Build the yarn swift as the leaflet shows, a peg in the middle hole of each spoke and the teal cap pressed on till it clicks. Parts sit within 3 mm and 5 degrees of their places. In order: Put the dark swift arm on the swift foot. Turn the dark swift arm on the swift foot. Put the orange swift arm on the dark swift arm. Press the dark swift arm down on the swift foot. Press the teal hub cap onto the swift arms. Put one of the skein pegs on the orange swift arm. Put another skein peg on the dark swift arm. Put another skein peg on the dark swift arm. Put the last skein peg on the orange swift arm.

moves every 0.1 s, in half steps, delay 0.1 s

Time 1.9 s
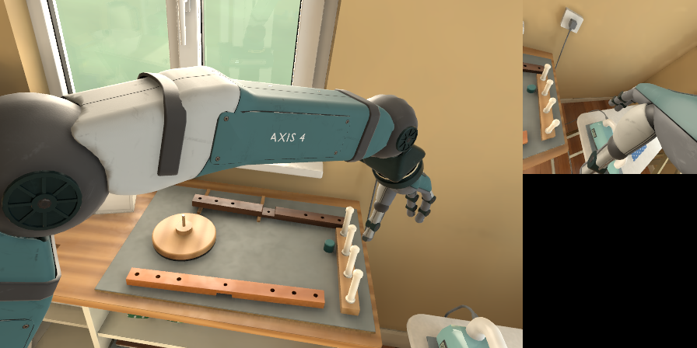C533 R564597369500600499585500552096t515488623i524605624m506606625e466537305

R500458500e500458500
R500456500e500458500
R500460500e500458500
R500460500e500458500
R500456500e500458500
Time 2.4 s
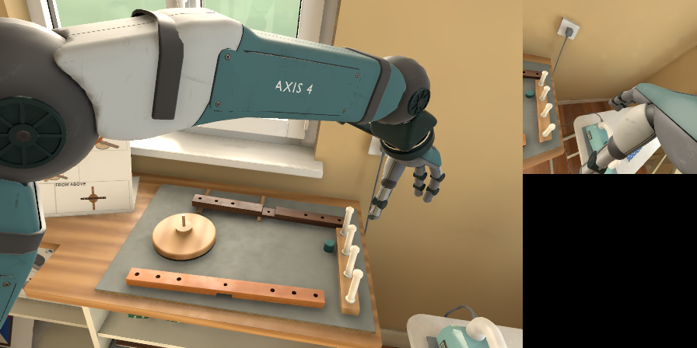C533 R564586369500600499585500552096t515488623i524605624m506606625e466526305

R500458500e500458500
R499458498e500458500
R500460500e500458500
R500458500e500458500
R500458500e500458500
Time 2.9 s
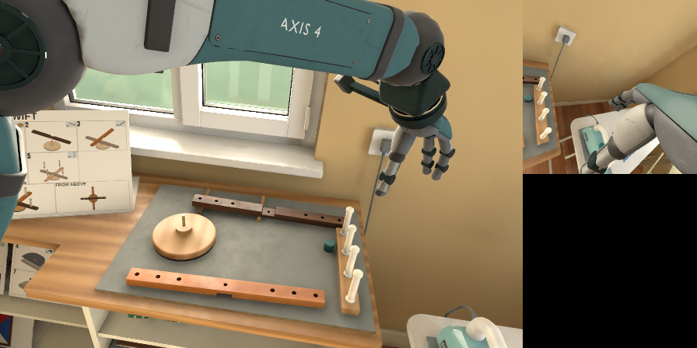C533 R564575369500600499585500552096t515488623i524605624m506606625e466515305

R500460500e500458500
R500460500e500458500
R500460500e500458500
R500464500e500458500
R500472500e500462500
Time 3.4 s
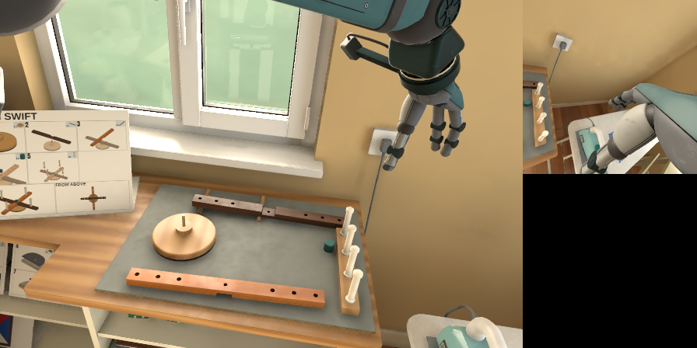C533 R564564369500600499585500552096t515488623i524605624m506606625e466503305

R500484500e500476500
hold
hold
hold
B507500500
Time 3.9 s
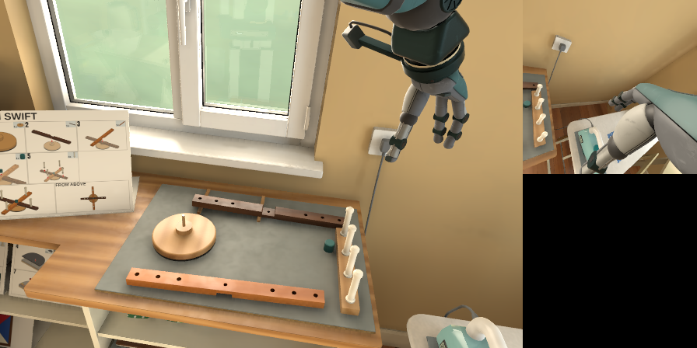C533 R564561369500600499585500552096t515488623i524605624m506606625e466498305

B521500500
B535500500
B539500500
B532500501
B517500501
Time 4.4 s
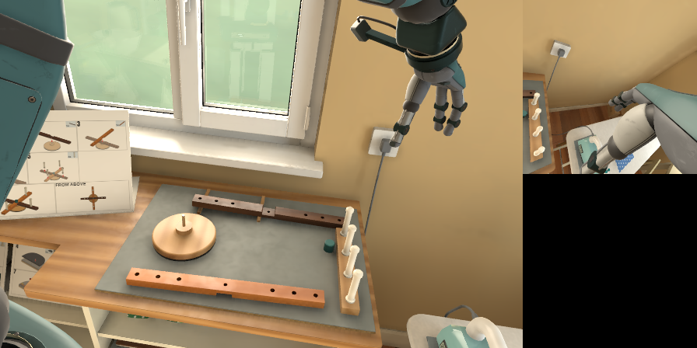C533 R570561382500600499585500552096t515488623i524605624m506606625e471498317

hold
hold
hold
hold
hold
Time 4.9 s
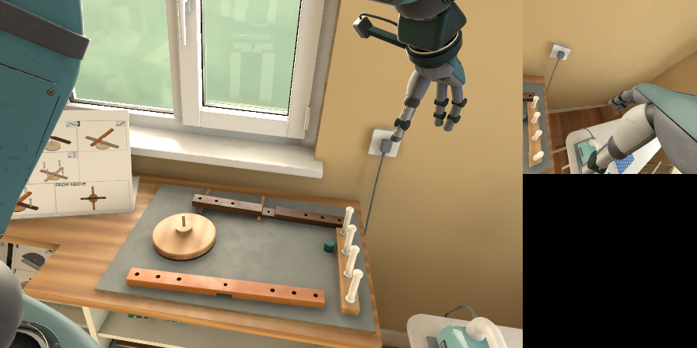C533 R571561384500600499585500552096t515488623i524605624m506606625e472498321

hold
hold
hold
R497504504501498497500t500509501i500487501m500491500
R495512507502496495500t500511501i500485501m500488500
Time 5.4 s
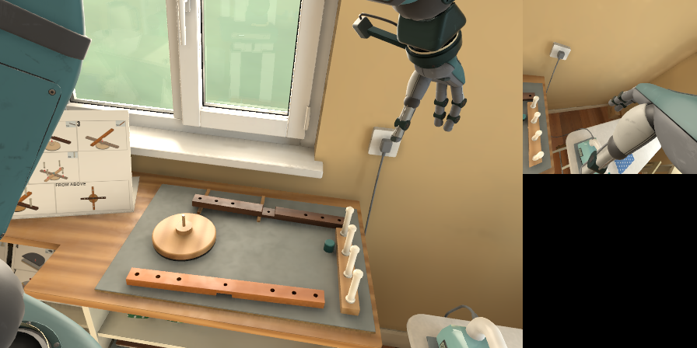C533 R571561384501600499585500552096t515488623i524605624m506606625e472498321

R491522517504494491500t500514501i500487500m500488500
R486532528506492485500t500512500i500489500m500488500
R479546537509488479500t500512500i500488500m500488500
R476556543511488475500t500512500i500495500m500488500
R470564549515486473500t500505500i500495500m500495500
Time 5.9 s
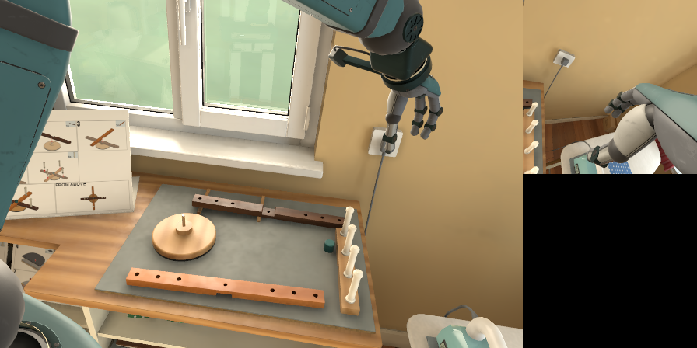C533 R568570391514599505580486559061t515508624i524582626m506586625e470497321

R468570554515486473500t500504500m500495500
R465574556513484474500t500501500m500499500
R462576560512484477500t500511499i499494499m500494499
R461578561510484481500t500504500i500497500m500498500
R461578561507484484500t500499500i500501500m500499500
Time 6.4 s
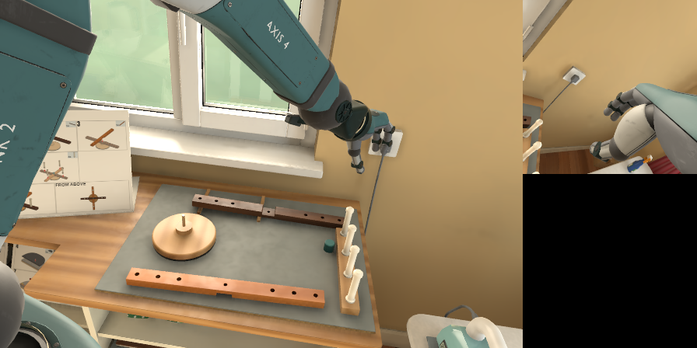C533 R560588406534592520565462566045t515517624i523577625m506579625e470499326

R459578562503484489500
R458578560501484493500t500497500
R455576559499484494500
R454576558499484494500
R454576558499484494500
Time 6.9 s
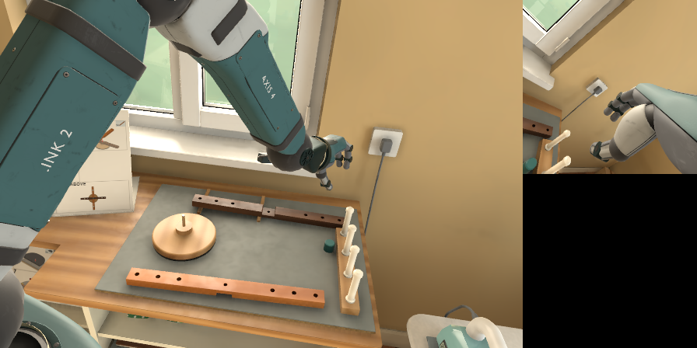C533 R549609422539588527551456574049t515515624i524579625m506579625e477508340

R453576556497484495500
R450576555497484495500
R448576554499484494500
R447574552499484494500
R449574552499484494500
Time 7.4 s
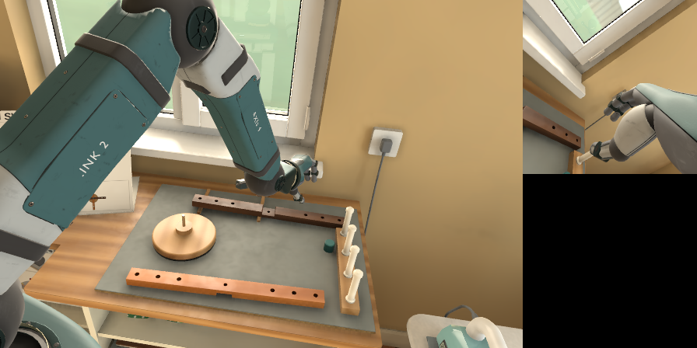C533 R537630436539587530537455581049t515515624i524579625m506579625e479521354

R448572550500486496500
R447570545500486496500
R454560537500488496500
R462546530500490496500
R473530522
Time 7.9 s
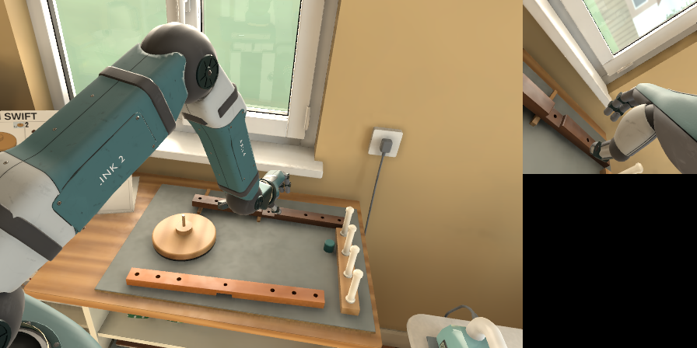C533 R524648448539585534525454586049t515515624i524579625m506579625e478536366

R483520511500496500500
R491510505
hold
hold
hold
R500502504497498499500
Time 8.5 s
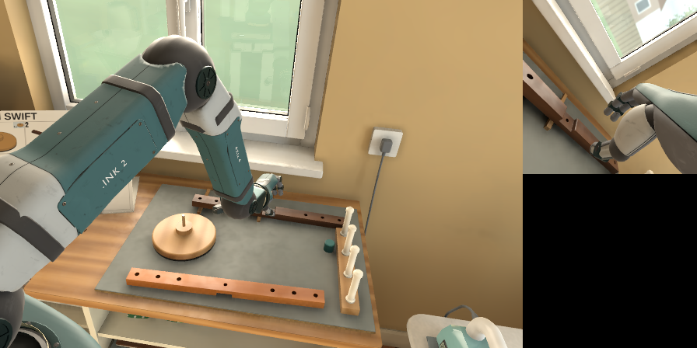C533 R521651450539585535522454586049t515515624i524579625m506579625e477541369

R502504508494498501500
R504510516486498503500
R508516523480496504500
R511524533473494506500
R511528537468494509500
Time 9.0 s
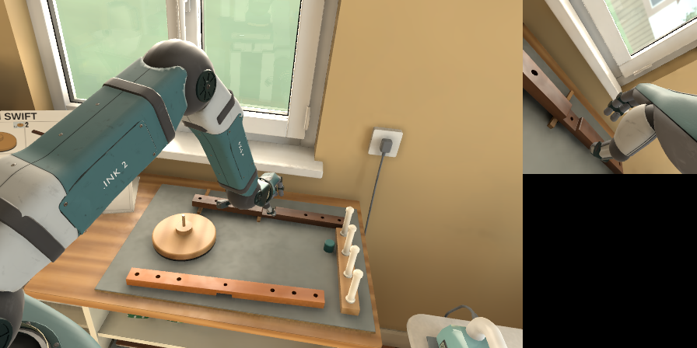C533 R522654454536590525521466592049t515515624i524579625m506579625e477542370

R511528540467492507500
R510528538467490507500
R509524532473490506500
R506518527479492503500
R504512519485494502500
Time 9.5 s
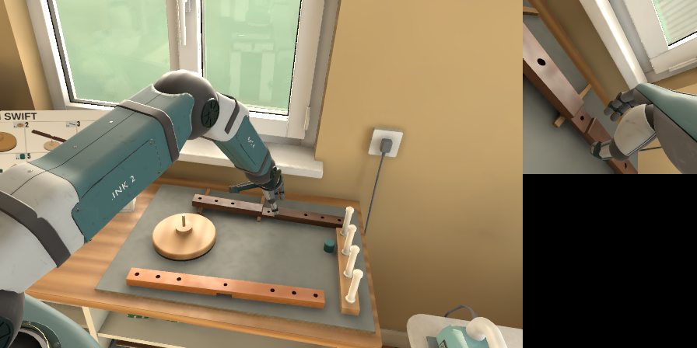C533 R525662463530596502514494599049t515515624i524579625m506579625e478553374

R501508511491496500500
R500502504496498500500
hold
hold
hold
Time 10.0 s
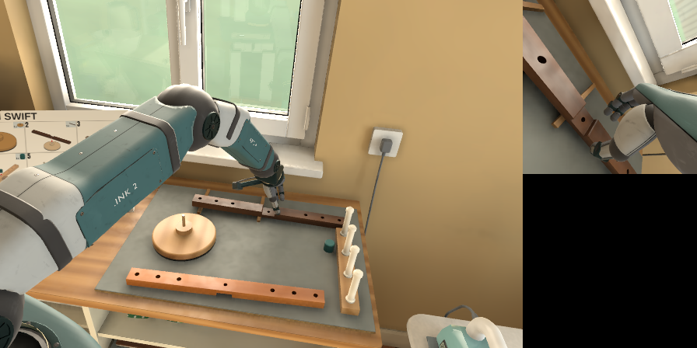C533 R525663464529596496511500599049t515515624i524579625m506579625e478559375

R501508502
R504516500
R508526498500502500500
R511532499
R509528500500502500500
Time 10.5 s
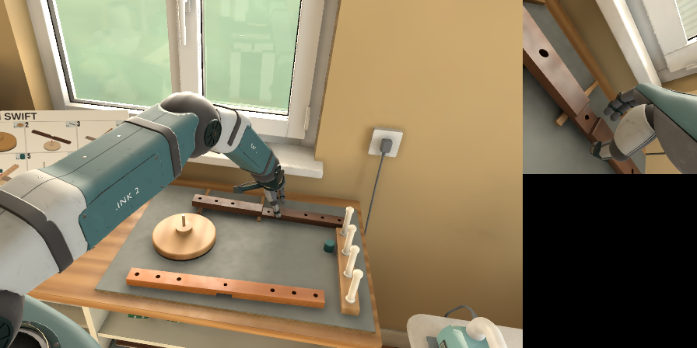C533 R526667464529596496512500599049t515515624i524579625m506579625e478562375

R504520500
R502508499
hold
hold
Rt500505500i500495500m500495500
hold
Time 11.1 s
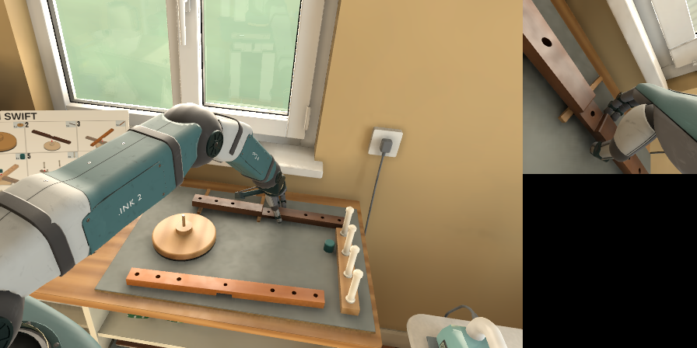C533 R527671464529596496513500599049t515515624i524579625m506579625e479566375

Rt500505500i500495500m500495500
Rt500504500i500495500m500495500
Rt500504500i500495500m500495500
Rt500504500i500495500m500495500
Rt500504500i500495500m500495500
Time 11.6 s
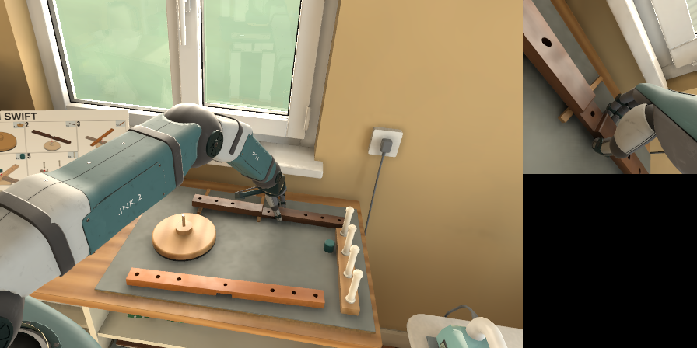C533 R527671464529596496513500599034t515521624i524571625m506571625e479566375

Rt500504499i500498499m500498499
Rt501515496i499494498m500494497
Rt502526493i499489497m500489496
R500496500t502528491i498487496m500487495
R500486500i498486496m500486495
R500472500t502528491m499486495
R500456500
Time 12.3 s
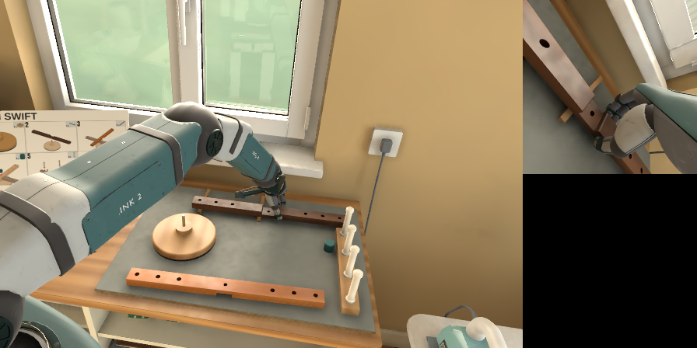C533 R527670464529596496513500599030t515524624i524569625m507569625e479565375

R500452500
R500462500
R500478500
hold
hold
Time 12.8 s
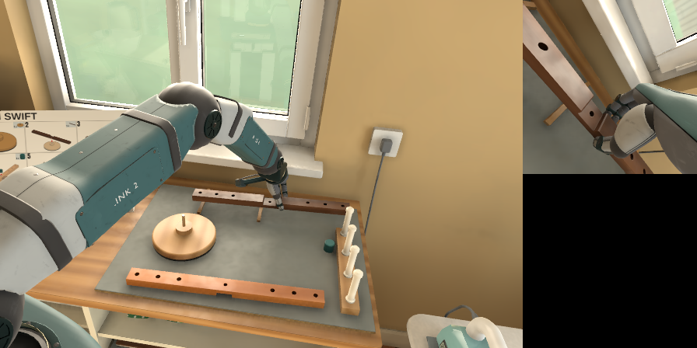C533 R528661464529596496513500599030t515524624i523569625m506569625e479557374

hold
R490496499501500502500
R477494497
R462490494501496502500
R444488490501494502500
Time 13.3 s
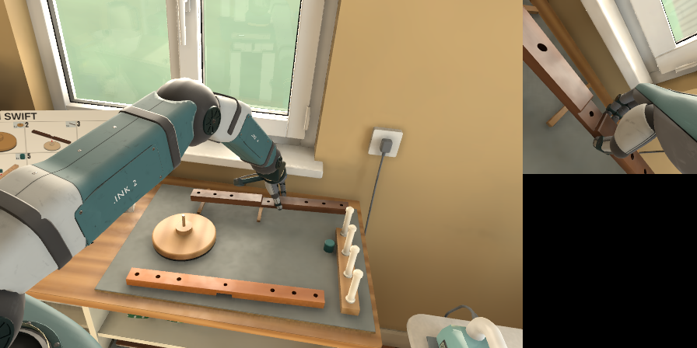C533 R526660464528596497513500599030t515524624i523569625m506569625e478556374

R425484484499492503500
R409482477499492503500
R402480472500490504500
R400480469500490504500
R401480466498490505500
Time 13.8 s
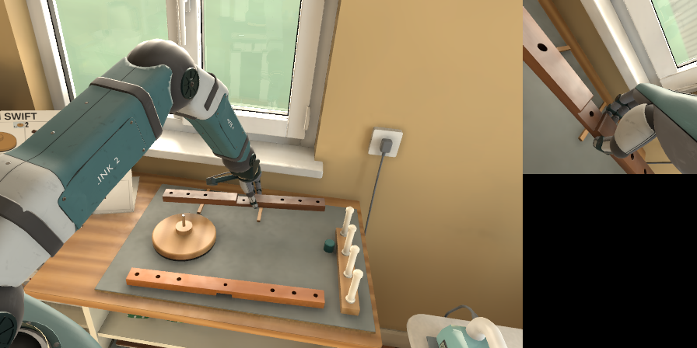C533 R506656459527596499506499600030t515524624i523569625m506569625e470542373

R402480463497490504500
R404480459497490504500
R409480459500490504500
R422482463499492503500
R440486470497494504500
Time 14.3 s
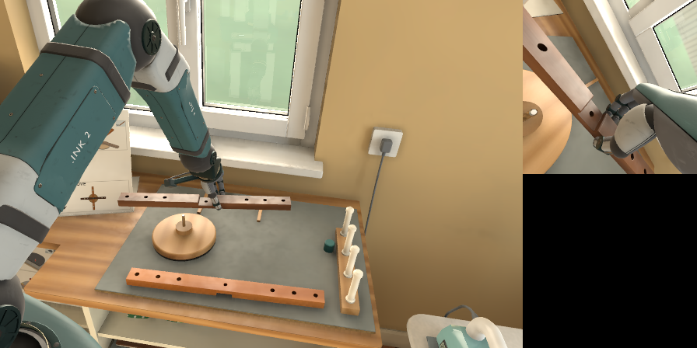C533 R481651448525597501496500600030t515524624i523569625m506569625e459528369

R458490478497496504500
R473494488
R485498494
R495498498500498500500
hold
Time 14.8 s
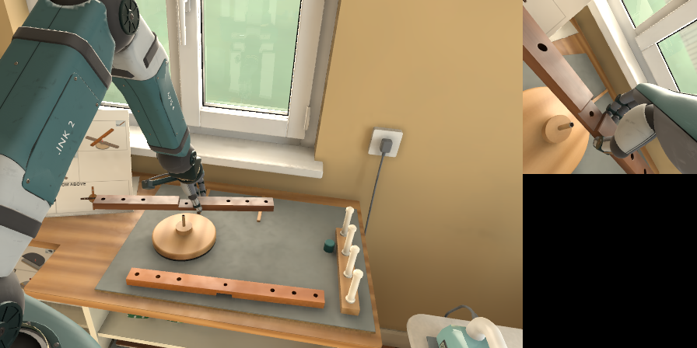C533 R471649443523597501493500600030t515524624i523569625m506569625e454523367

R498498501
hold
hold
hold
R498498501
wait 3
R498500497
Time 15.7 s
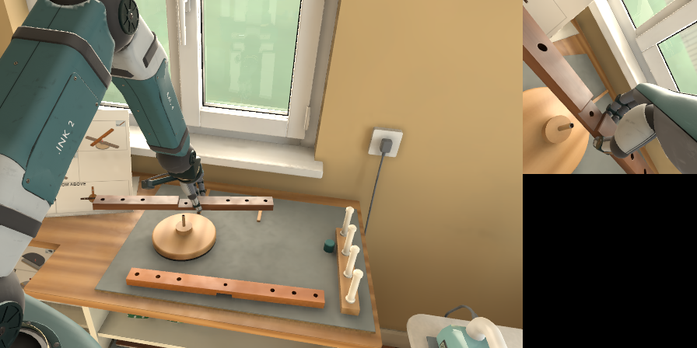C533 R471649443523597502492500600030t515524624i523569625m506569625e454523367

R498502492
R496502484
R496504480501502502500
R495508478
R496510480
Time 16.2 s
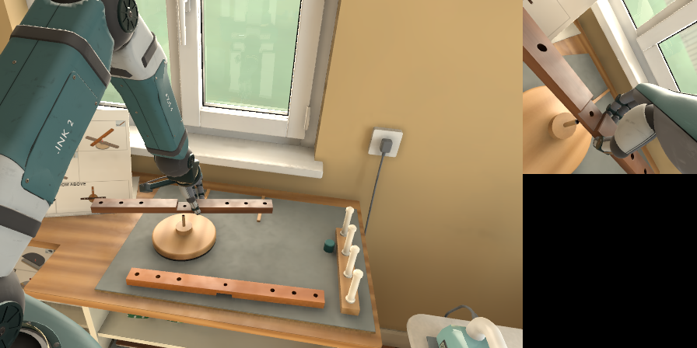C533 R470650440523597502493500600030t515524624i523569625m506569625e454522367

R496508489498500501500
R497508495
hold
R498502501
R497500499
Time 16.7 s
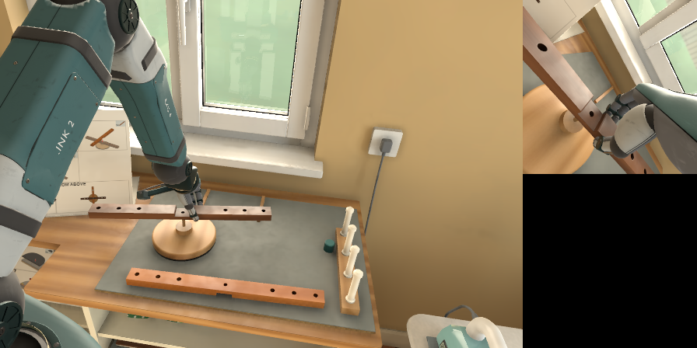C533 R470652437523597501493500600030t515524624i523569625m506569625e454523367

hold
R499500498
R501500497
R502502499
hold
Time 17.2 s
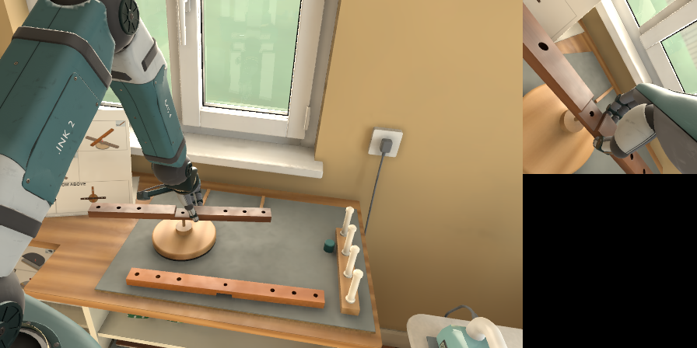C533 R470653437523597501493500600030t515524624i523569625m506569625e454523367

R499500503
R499500503
R498500501
R497500499
hold
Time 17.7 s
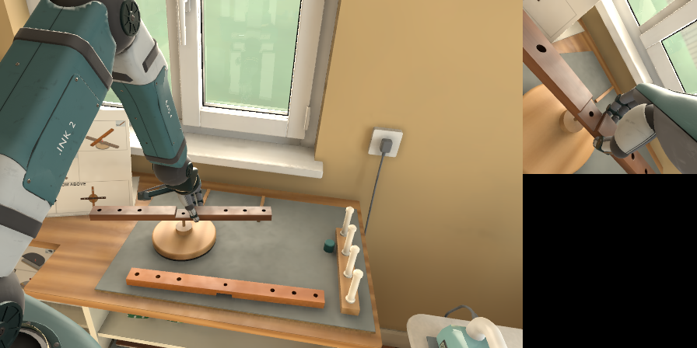C533 R470653438523597501493500600030t515524624i523569625m506569625e454523367

hold
hold
R499504498
R499510498
R498518501
